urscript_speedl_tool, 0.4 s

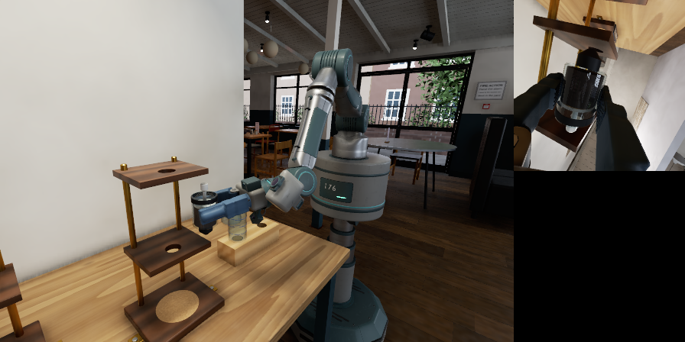R -106 216 465, -85 15 -50, 51 0 -86, 55. Camera 456, 0 25 97, 100 -1 0

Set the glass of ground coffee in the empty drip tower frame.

speedl(in_tool([-0.004, 0.001, 0.147, 0.00, 0.00, 0.00]), a=5)
rq_move(125)
